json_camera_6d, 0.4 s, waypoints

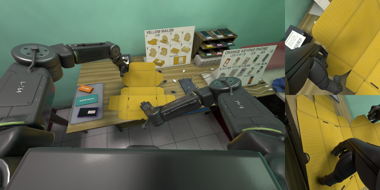R 25 107 639, 18 36 91, -62 -68 39, 63, tips 10 0 105, 16 74 105, 3 77 105, -10 78 102, -23 79 90. L -122 -134 669, 0 86 51, -30 49 -82, 29, tips 13 -11 91, 13 -69 91, 5 -37 62, -8 -34 55, -18 -33 50. Base. Head 1 57. Camera 610, 0 -54 -84
{"right": {"position": [0.025, 0.107, 0.639], "rotation": [-0.762, 0.640, -0.103, -0.622, -0.677, 0.393], "gripper": 0.063, "thumb": [0.010, 0.000, 0.105], "index": [0.016, 0.074, 0.105], "middle": [0.003, 0.077, 0.105], "ring": [-0.010, 0.078, 0.102], "little": [-0.023, 0.079, 0.090]}, "left": {"position": [-0.122, -0.134, 0.669], "rotation": [0.955, 0.147, -0.257, -0.296, 0.487, -0.822], "gripper": 0.029, "thumb": [0.013, -0.011, 0.091], "index": [0.013, -0.069, 0.091], "middle": [0.005, -0.037, 0.062], "ring": [-0.008, -0.034, 0.055], "little": [-0.018, -0.033, 0.050]}, "base": [0.000, 0.000, 0.000], "head": [0.015, 0.997]}

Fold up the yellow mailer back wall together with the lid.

{"right": {"position": [0.028, 0.110, 0.645], "rotation": [-0.762, 0.640, -0.099, -0.616, -0.669, 0.415], "gripper": 0.063, "thumb": [0.012, 0.002, 0.105], "index": [0.017, 0.077, 0.105], "middle": [0.003, 0.077, 0.105], "ring": [-0.010, 0.078, 0.102], "little": [-0.023, 0.079, 0.090]}, "left": {"position": [-0.126, -0.082, 0.598], "rotation": [0.879, 0.290, -0.378, -0.476, 0.562, -0.677], "gripper": 0.028, "thumb": [0.013, -0.011, 0.091], "index": [0.013, -0.067, 0.090], "middle": [0.005, -0.037, 0.062], "ring": [-0.008, -0.034, 0.055], "little": [-0.018, -0.033, 0.050]}, "base": [0.000, 0.000, -0.001], "head": [0.013, 0.997]}
